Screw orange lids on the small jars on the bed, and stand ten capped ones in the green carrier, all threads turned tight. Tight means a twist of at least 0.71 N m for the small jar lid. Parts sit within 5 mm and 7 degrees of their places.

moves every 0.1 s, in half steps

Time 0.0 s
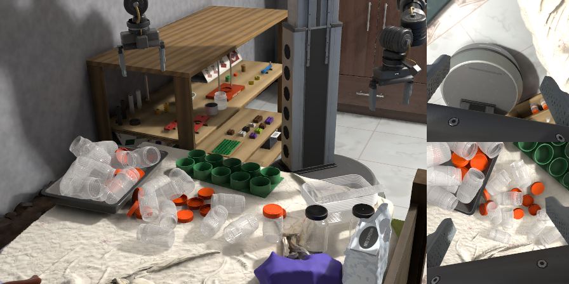C525 R441624648500600500596500529110e456510689 L634661646500600500404500471110e665587711

hold
hold
L498502496496498502500
L497506490493492504500
L497508481489488505500
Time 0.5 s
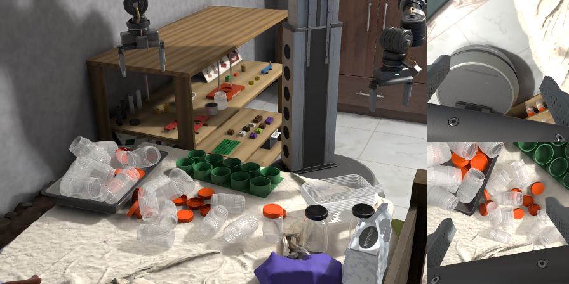C525 R441624647500600500596500529110e456510689 L633662645498600497405498468110e666587712

L495510473485484510500e517500498
L493512465480480513500e524500499
L495514460477476516500e528502502
L494512454472474521500e531502504
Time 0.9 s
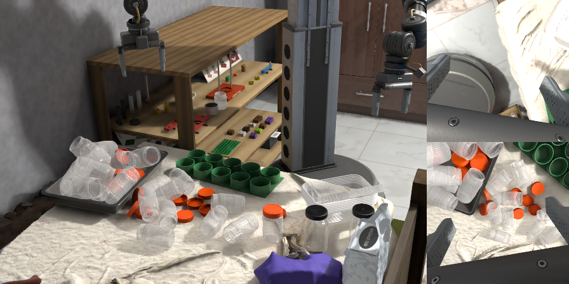C525 R441624647500600500596500529110e456510689 L632665637490598482412483455110e670587711

L496508448470472524500e536502504
L498504447466472526500e539502507
L500498446464474532500e544502507
L500490448460476536500e547500509
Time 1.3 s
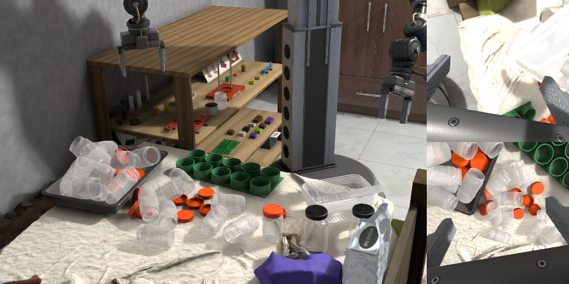C525 R441624647500600500596500529110e456510689 L631665626478587456428455447110e677588712

L501482454460480541500e548498511
L501474463462486544500e550498510
L505466475463492546500e553498511
L512462489466496547500e555496515
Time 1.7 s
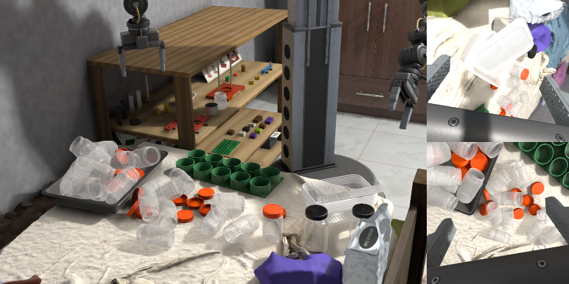C525 R441624647500600500596500529110e456510689 L632660620459562433452423458110e687587714

L524460503469500549500e557494518
L530456519474504549500e557492518
L532456533479510547500e555492519
L531454547482516545500e553490520
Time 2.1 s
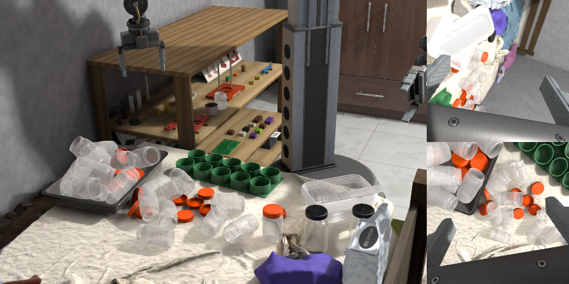C525 R441624647500600500596500529110e456510689 L637652623443536426477407472110e699585718

L530458559485520541500e548490520
L531462565490522537500e545490518
L536466567494522532500e543490518
L540470565497522529500e539490518
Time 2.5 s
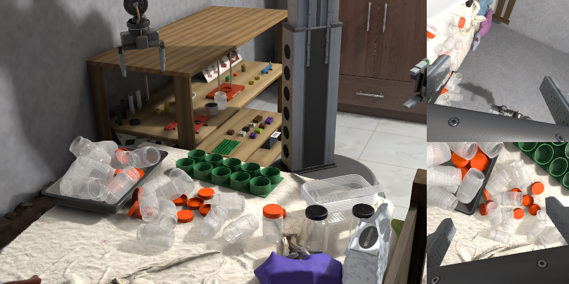C525 R441624647500600500596500529110e456510689 L645643638424511436502402481110e709583722

L539474563498522523500e533490517
L533480555500518518500e525492514
L525484545500514513500e519494511
R500500500 L519490533501512511500
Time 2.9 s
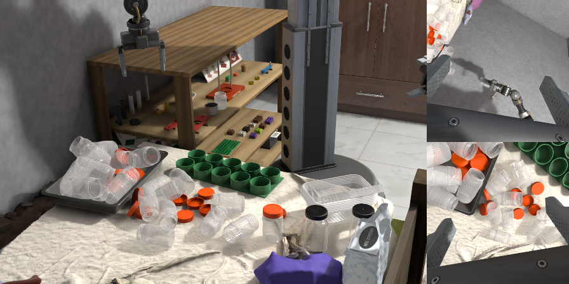C525 R441624648500600500596500529110e456510689 L651639649416501446511403480110e716581725

L509492518
L504498507
hold
L500500500
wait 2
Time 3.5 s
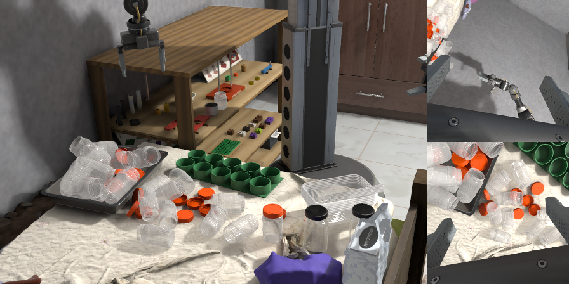C525 R441624647500600500596500529110e456510689 L652639650415500447512403480110e717581726

hold
R500498500
Re500498500 Le506502499
L500498500
Re500498500 Le515504499
Re499496498 Le516506501
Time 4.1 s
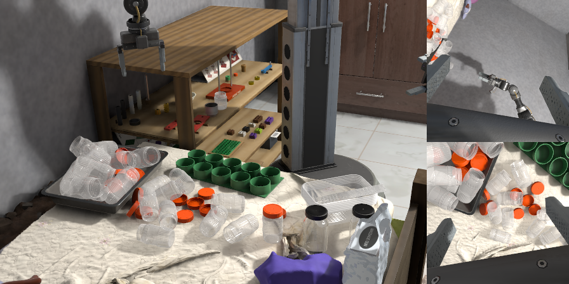C525 R441624647500600500596500529110e456509689 L652638650415500447512403480110e718581726

Re499498498 Le519508502
Re500496500 Le518506500
Re500496500 Le520508499
Re502496499 Le521508501
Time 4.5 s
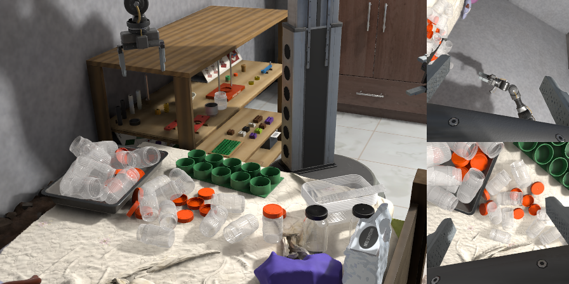C525 R441624647500600500596500529110e456509688 L652638650415500447512403480110e722583726

R500498500e502496499 Le521510501
Re502498499 Le522510500
Re503498501 Le524512499
Re503498501 Le525512501
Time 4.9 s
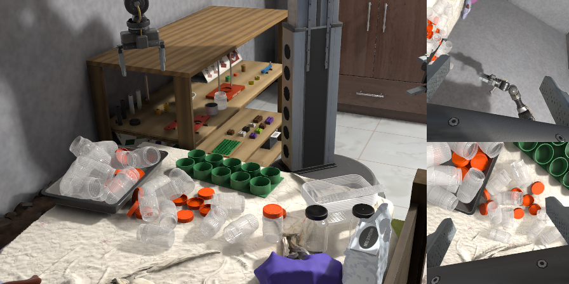C525 R441624647500600500596500529110e457509688 L652638650415500447512403480110e727585726

Re504498500 Le525514501
Re504500500 L502498499e525514501
Re504502503 Le525514501
Re505502504 Le525514501
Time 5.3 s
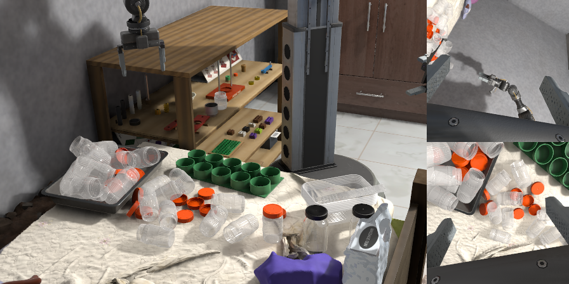C525 R441624647500600500596500529110e458509688 L652638650415500447512403480110e732588726

Re506504504 Le523516502
R500498500e506504504 Le523518502
Re507504505 Le523518502
Re507506505 Le523518502
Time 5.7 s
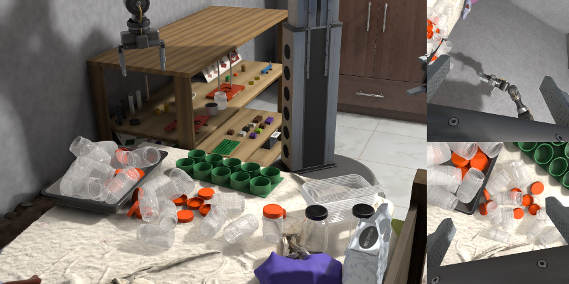C525 R441624647500600500596500529110e459509689 L652638650415500447512403480110e737591726

Re508508507 Le521518501
Re508508507 Le521518501
Re510508506 Le519520502
Re510510506 Le519520502
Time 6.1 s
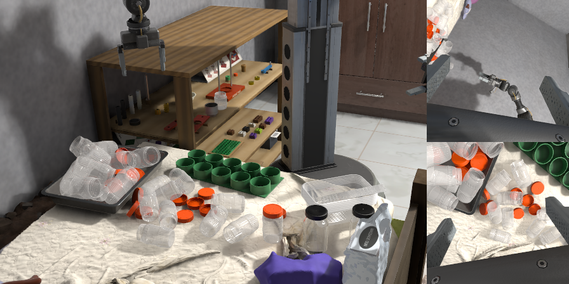C525 R441624647500600500596500529110e461511691 L652638650415500447512403480110e741595727

Re509512509 Le519520502
Re509512509 Le517520503
Re511510508 Le515520503
Re511512508 L500498500e514520502
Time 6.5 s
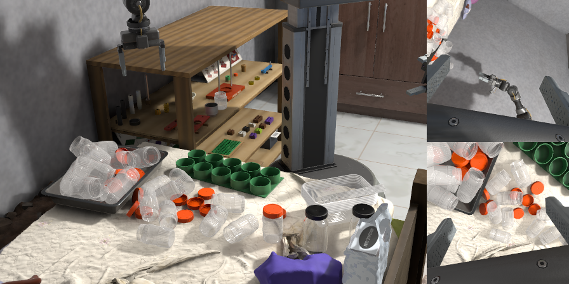C525 R441624647500600500596500529110e463513692 L652638650415500447512403480110e745600727

Re511514508 Le514520502
Re511514508 Le514520502
Re513512507 Le514520502
Re513514507 Le514520502
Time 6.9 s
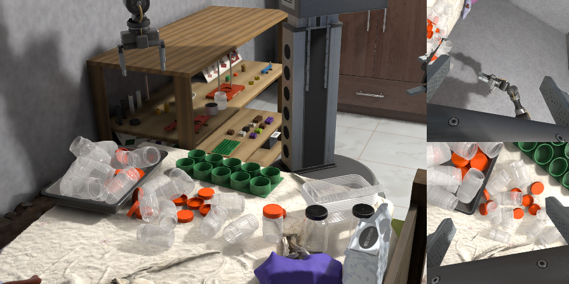C525 R441624648500600500596500529110e465516694 L652638650415500447512403480110e748604728

Re513516507 Le513520503
Re513516507 Le512520501
Re513516507 Le512520501
Re514516506 Le510522502
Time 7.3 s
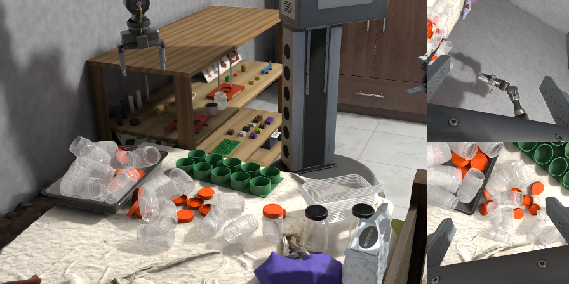C525 R441624648500600500596500529110e468519696 L652638650415500447512403480110e750608728

Re514518506 Le510522502
Re514518506 Le510522502
Re514518506 Le510522502
Re516518505 Le509520500
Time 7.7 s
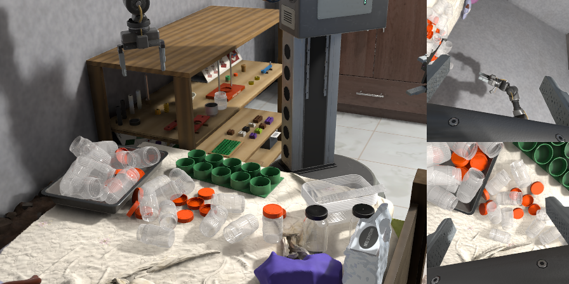C525 R441624647500600500596500529110e471523697 L652638650415500447512403480110e753612728

Re516520505 Le509522500
Re518522504 Le509522500
R500500500e518522504 Le509522500
Re517522503 L500500500e509522500
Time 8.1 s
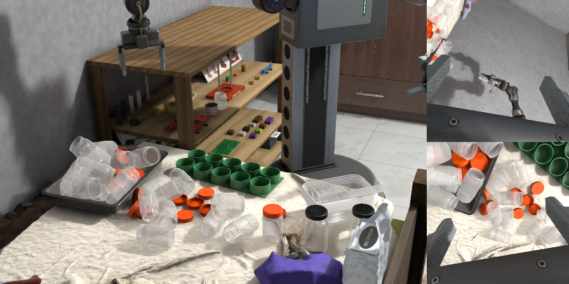C525 R441624647500600500596500529110e474527698 L652638650415500447512403480110e755617728

Re517522503 Le507522501
Re516520501 Le507520501
Re514518502 Le505518502
Re513516500 Le504514500
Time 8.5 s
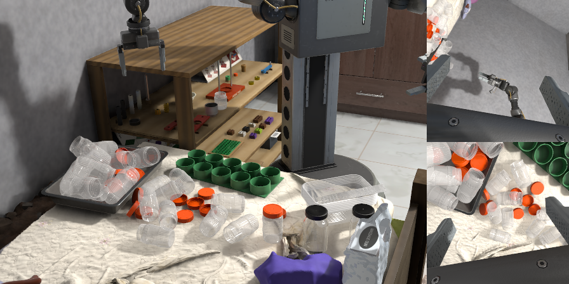C525 R441624647500600500596500529110e478531699 L652638650415500447512403480110e756621729

R500502500e512516501 Le504514500
Re511516499 Le504514500
Re511514499 L500502500e503512501
Re509512500 Le502510499
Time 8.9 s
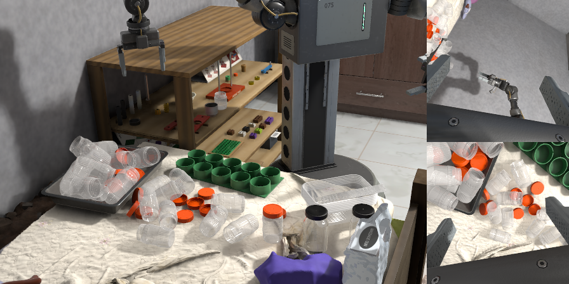C525 R441624647500600500596500529110e480534699 L652638650415500447512403480110e757624729

Re507512501 Le502510499
Re506510499 Le503508501
Re506508499 Le503508501
R500502500
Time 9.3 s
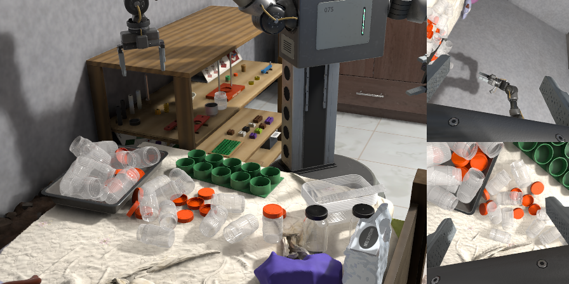C525 R441624647500600500596500529110e482536699 L652638650415500447512403480110e757626729

Re504506500 Le502506499
hold
hold
hold
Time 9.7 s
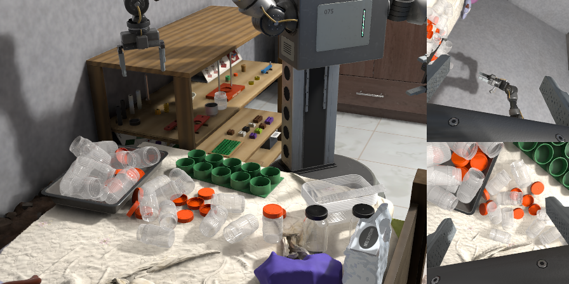C525 R441624647500600500596500529110e482537699 L652638650415500447512403480110e757626728

hold
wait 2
R499506503499498498500
R498512505498494496500
R497518508497492495500
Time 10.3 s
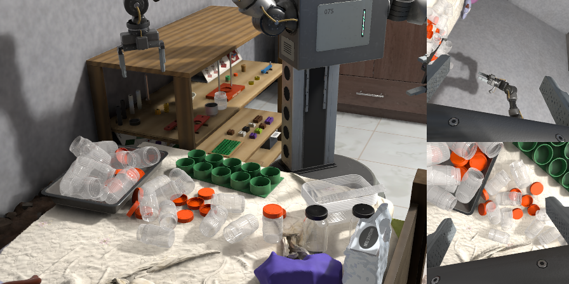C525 R441625648501600500595499530110e481538700 L652638650415500447512403480110e757626728

R498524510495490494500e476522523
R501530511494488492500e468528530
R504538512493484490500e464534530
R505544509490480489500e462536531
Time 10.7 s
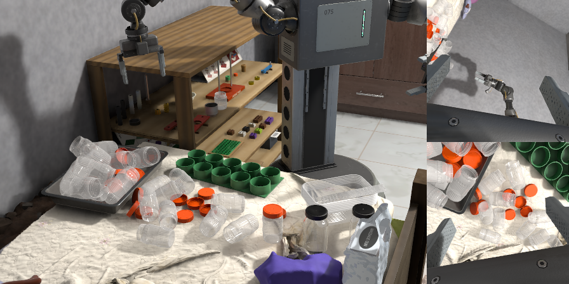C525 R441631650507600496592495539110e476543705 L652638650415500447512403480110e757626728

R510554506489478488500e457544531
R516558501486474487500e455552530
R523562497486472485500e454560528
R533568490483468484500e455568525
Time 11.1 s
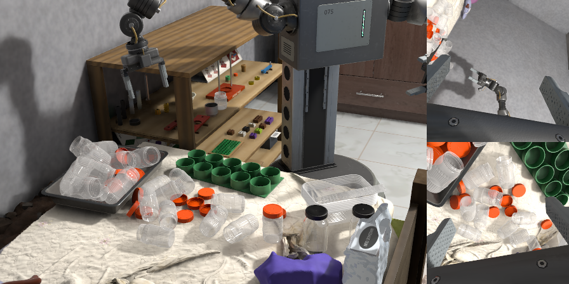C525 R444643651518598489583491556110e466553711 L652638650415500447512403480110e757626728

R543570483481464485500e456574520
R554572475479460486500e457580513
R568572465477456485500e461588502
R583572455477452485500e465594489
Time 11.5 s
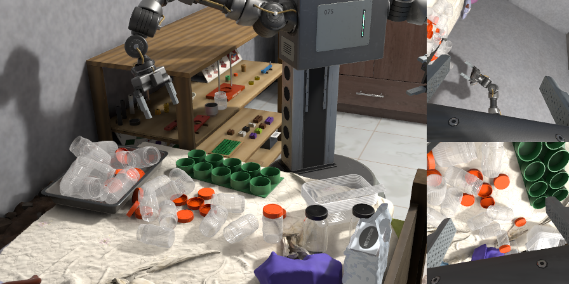C525 R455658645533593482562493578110e457570714 L652638650415500447512403480110e757626728

R596570446475448486500e470598477
R612562438471446488500e479598464
R627552433469442489500e488596450
R641540428468440490500e499590433
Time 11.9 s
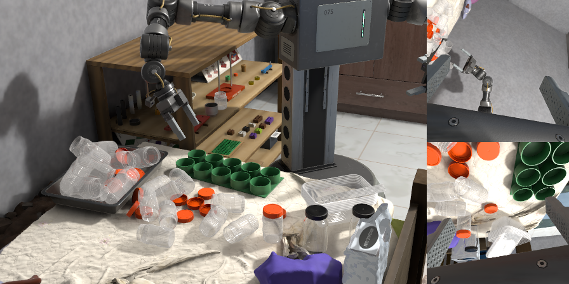C525 R475670635547586481532504595110e453591707 L652639650415500447512403480110e757627728

R655526425465436493500e506584420
R663514428463432494500e520570407
R678500431462428497500
R683494445464428500500e546542384
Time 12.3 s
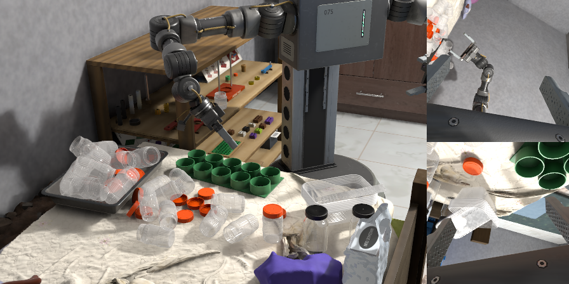C525 R507675620560579486486528595110e457606687 L652639650415500447512403480110e757627728

R684488460468426503500e562524374
R673488479471428506500e571506374
R659492495478434509500e581494387
R645494511480438513500e584482392
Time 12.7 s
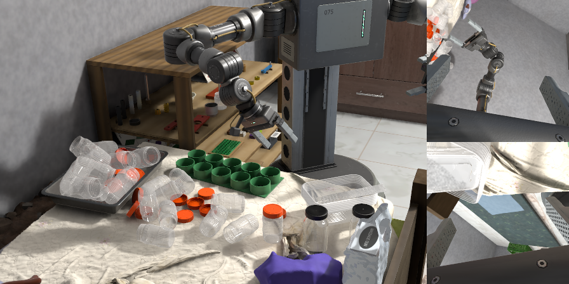C525 R549673613560580504436545563110e471608662 L652639650415500447512403480110e757627728

R624494520481442516500e590474404
R608494523482444518500e593462414
R592494522483446520500e593454423
R576492522482448523500e595450436
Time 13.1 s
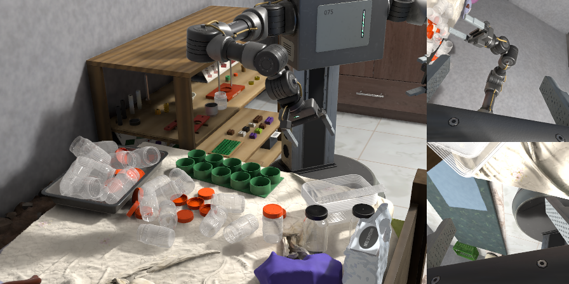C525 R572673617545588515412541525110e491601643 L652639650415500447512403480110e757627728

R564488519481452521500e597444448
R550492519480454522500e589448459
R540488513480458522500e587444469
R532488510482462523500e582446476
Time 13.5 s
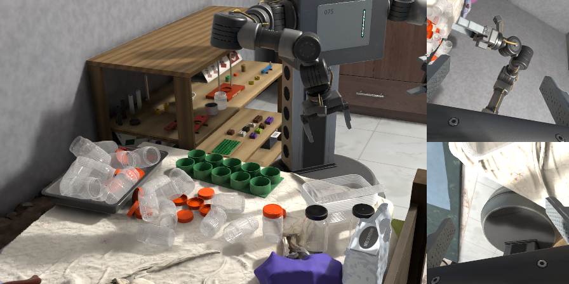C525 R583670621526596514404527489110e510590634 L652639650415500447512403480110e757626728

R524488508484466522500e577448483
R516490505485470519500e565452491
R512490501486474516500e556460496
R509488500488478515500e551464499
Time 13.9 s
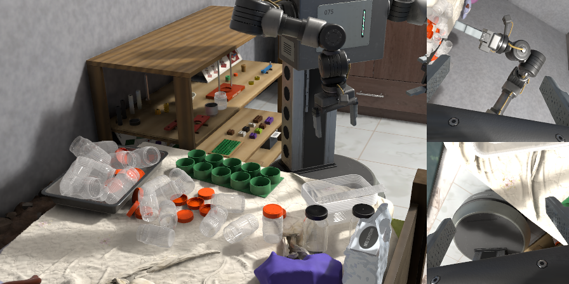C525 R587668622509599506407511465110e524580632 L652639650415500447512403480110e757627728

R506490499489484514500e543468501
R504492498492488511500e532474502
R502494499495490507500
R500496500497494504500
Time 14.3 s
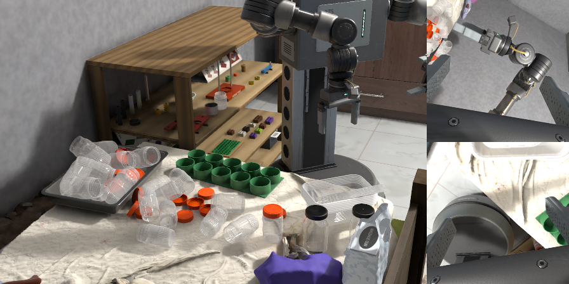C525 R588666622501600501411501455110e532574632 L652638650415500447512403480110e757626728

R500498500499496503500
hold
hold
hold
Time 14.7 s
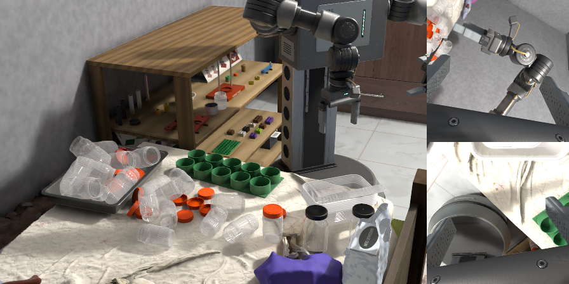C525 R588666622500600500411500454110e533574632 L652639650415500447512403480110e757626728

B500500498
B501500489
B502500473
L497500499 B504500456
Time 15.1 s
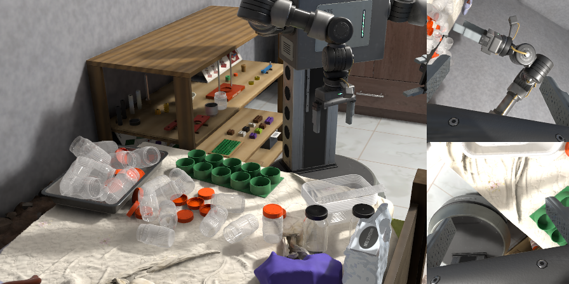C525 R582666622500600500409500458110e529574634 L647638647413500451512403479110e757626723

R496500500499502498500 B505500443
R496500500 B506500433
L497500499500502500500 B506500429
B506500429
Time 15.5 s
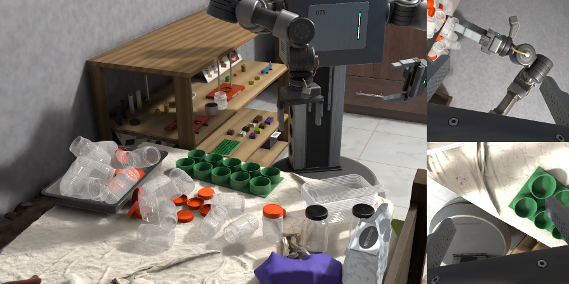C525 R556666626500600500403500477110e507574648 L625639638405500470507403477110e748626693

B505500435
B505500443
B504500457
L503500501 B502500473
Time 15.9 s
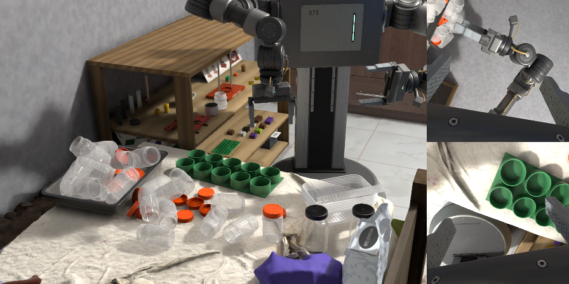C525 R537666633501600500400500492110e491574663 L607639634401500485503403476110e736626667

R504500500 B502500487
R504498500 L505500502500498500500 B511500488
B524499477
R497504495 L497502495 B533499465
